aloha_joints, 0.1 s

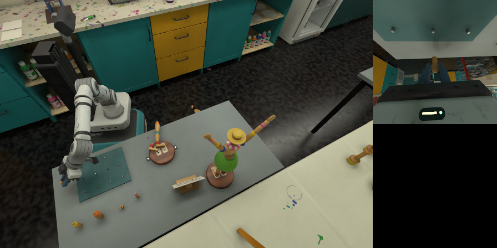R joints 83 31 65 -42 71 79, 2 -677 788, -60 -33 -73, 47 -88 2, 21. Torso joints 55. Base. Camera 525 -1020 1662, 7 57 -82, 99 -11 1
[1.445, 0.534, 1.137, -0.740, 1.241, 1.385, 0.19, 0.055, 0.000, 0.000, 0.000]

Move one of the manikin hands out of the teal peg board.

[1.443, 0.539, 1.149, -0.764, 1.243, 1.388, 0.00, 0.055, 0.000, 0.000, 0.000]
